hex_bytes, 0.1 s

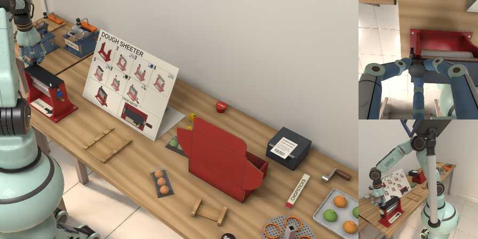R -592 1044 1462, 0 100 -1, 39 0 -92, 22, tips 0 -21 146, 15 10 146, -15 10 146. Base. Camera 2076, 0 69 73, 100 0 0

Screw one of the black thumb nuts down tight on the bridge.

800800800800800800F1580077384D88D86786675986587F800800800
